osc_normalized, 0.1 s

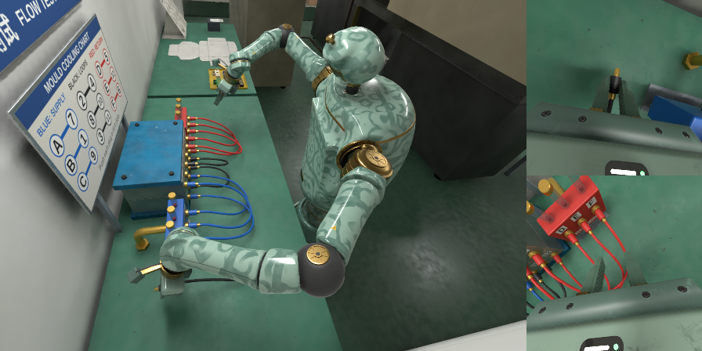R 521 -308 207, 45 -14 -88, -29 -96 0, 34. L 593 446 90, 34 8 -94, 24 -97 1, 17. Base. Camera 394 666 790, -8 -67 -74, -100 2 9

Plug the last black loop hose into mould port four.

[0.000, 0.000, 0.000, 0.000, 0.000, 0.000, 0.39, -0.112, -0.067, 0.078, -0.014, 0.062, 0.015, 1.00, 0.000, 0.000, 0.000]
